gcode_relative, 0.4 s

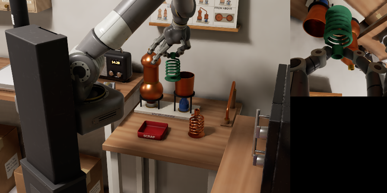R 623 152 343, 23 44 -87, -88 47 0, 18, tips 0 -24 175, 30 95 176, 0 17 177, -30 96 176. Base. Camera -614 -1060 939, 60 68 -42, 74 -67 -2

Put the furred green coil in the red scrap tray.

G91 G1 X-74.1 Y-14.6 Z-48.1 A-0.3 B0.2 C-4.6 S2.9
M100 (ring) 0.0 -1.0 0.3
